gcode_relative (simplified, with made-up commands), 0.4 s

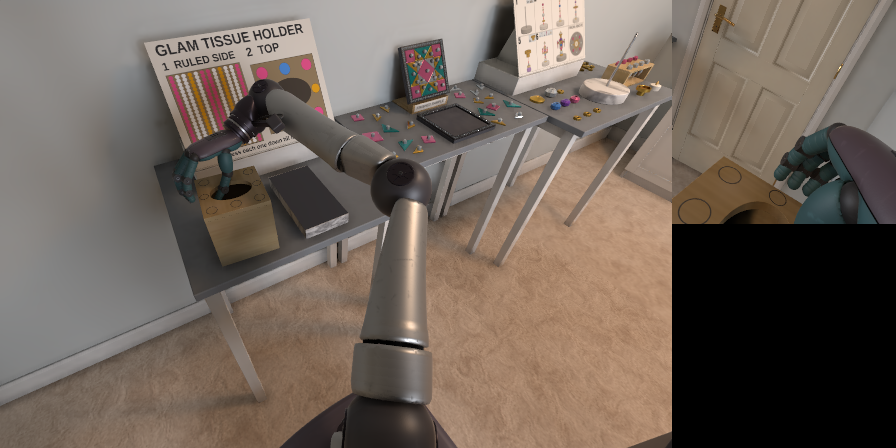R 583 56 147, -25 42 -87, 0 90 43, 40, tips 15 19 124, 21 73 125, 4 74 125, -13 74 122, -28 77 109. Base. Camera 11 109 578, 59 -38 -71, -54 -84 0

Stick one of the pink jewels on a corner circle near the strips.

G91 G1 X4.7 Y-9.1 Z37.5 A0.0 B0.0 C0.0 S39.5
